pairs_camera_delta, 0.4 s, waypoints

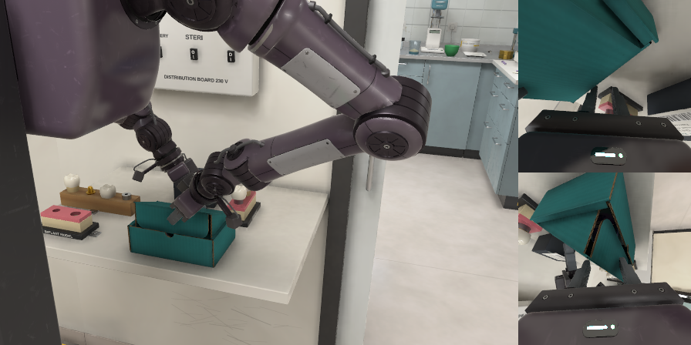R -170 85 1046, -47 40 78, -58 53 -62, 53. L -150 81 1187, 50 83 25, -25 -14 96, 26. Base. Camera 582, 2 -93 -37

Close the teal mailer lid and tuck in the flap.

R: position x=+1 y=+8 z=+1 rotation rx=-3.5 ry=+0.0 rz=+1.3 grip=-1 | L: position x=+0 y=+0 z=+0 rotation rx=-0.1 ry=+0.0 rz=+0.1 grip=+1 | base forward=+0 left=+0 turn_left=+0.0
